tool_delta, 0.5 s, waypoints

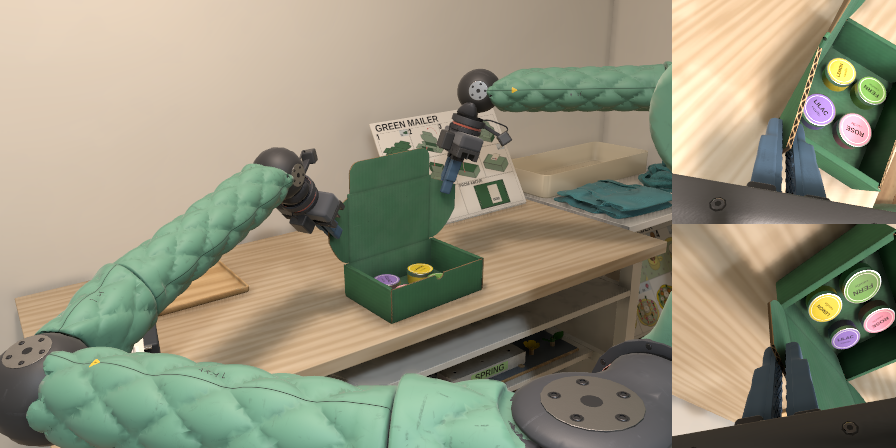R 211 380 1310, -34 94 -5, 18 1 -98, 6. L -28 409 1149, 39 71 58, 82 1 -57, 5. Base. Camera 566, -2 33 95, 100 5 0

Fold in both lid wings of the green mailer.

R499524504529495567495 L502534508554506452495 B500500500
